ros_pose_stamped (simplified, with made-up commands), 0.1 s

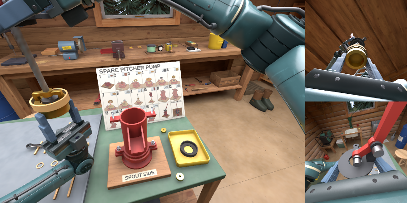R 411 157 486, -9 91 -41, 99 11 4, 91. L 419 155 302, 1 0 100, -80 60 1, 58. Base. Head -11 34. Camera 117 -17 508, 81 -16 -57, -20 -98 0
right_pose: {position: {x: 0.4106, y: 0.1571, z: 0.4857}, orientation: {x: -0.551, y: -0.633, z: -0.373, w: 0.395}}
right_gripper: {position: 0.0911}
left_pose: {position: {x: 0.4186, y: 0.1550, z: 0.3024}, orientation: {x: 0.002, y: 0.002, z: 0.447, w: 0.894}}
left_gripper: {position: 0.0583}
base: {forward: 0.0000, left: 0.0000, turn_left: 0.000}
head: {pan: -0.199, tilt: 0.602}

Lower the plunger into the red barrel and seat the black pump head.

right_pose: {position: {x: 0.4093, y: 0.1559, z: 0.4896}, orientation: {x: -0.548, y: -0.633, z: -0.379, w: 0.395}}
right_gripper: {position: 0.0814}
left_pose: {position: {x: 0.4174, y: 0.1542, z: 0.3024}, orientation: {x: 0.002, y: 0.002, z: 0.620, w: 0.785}}
left_gripper: {position: 0.0488}
base: {forward: 0.0001, left: 0.0000, turn_left: 0.000}
head: {pan: -0.198, tilt: 0.601}
